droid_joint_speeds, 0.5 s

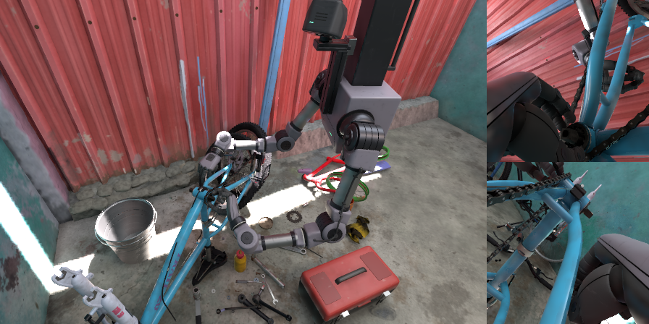R joints 25 -5 67 -128 63 103, 596 15 446, 26 34 -90, 39 82 42, 0, tips 14 39 123, 21 49 125, 5 49 124, -11 41 60, -27 38 55. L joints 6 18 76 -53 66 7, 546 210 541, 91 -42 -2, 37 83 -42, 30, tips 15 -24 124, 23 -70 125, 5 -68 124, -11 -40 66, -27 -38 60. Torso joints 102. Base. Camera 444 940 1335, -2 -77 -64, -100 1 1

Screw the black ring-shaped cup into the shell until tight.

[0.00, 0.00, 0.00, 0.00, 0.00, 0.00, 0.99, 0.000, 0.000, 0.000, 0.000, 0.000, 0.000, 0.000, 0.000, 0.000, 0.000, 0.000, 0.000, 0.000, 0.000, 0.000, 0.00, 0.00, 0.00, 0.00, 0.00, 0.00, 0.82, 0.000, -0.019, 0.000, 0.000, 0.015, 0.000, 0.000, 0.003, -0.001, 0.000, 0.000, 0.000, 0.000, 0.000, 0.000, 0.000, 0.000, 0.000, 0.000]
